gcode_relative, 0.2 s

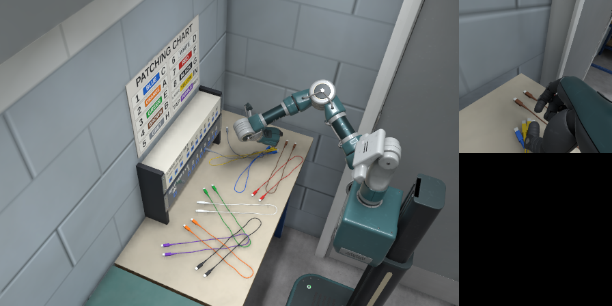R 484 -339 99, 13 -53 -84, -92 -38 10, 6, tips 17 32 107, 18 62 108, 7 43 74, -10 40 66, -22 39 59. Base. Camera 166 935 1345, 25 -65 -72, -92 -40 4

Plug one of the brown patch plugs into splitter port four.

G91 G1 X-29.2 Y-32.2 Z-14.2 A0.4 B-0.3 C-10.1 S5.9
